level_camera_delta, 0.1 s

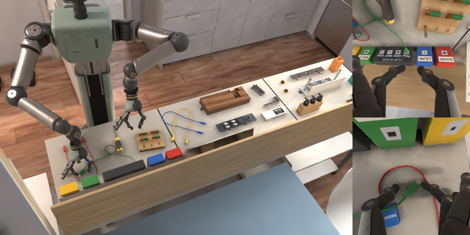R -390 1539 853, 14 89 -44, -92 -4 -38, 48, tips 0 -35 145, 23 100 131, 0 31 146, -23 96 135. L -115 1350 1029, 14 81 -58, 96 3 28, 25, tips 0 22 145, 23 -102 129, 0 -20 146, -23 -102 129. Base. Camera 1558, 6 77 63, 100 -7 0

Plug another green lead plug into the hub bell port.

R500494500500500500502t500497500i500502499m500500500r500503497 L500500500500500500501t500500500m500500500r500500500 B500500500
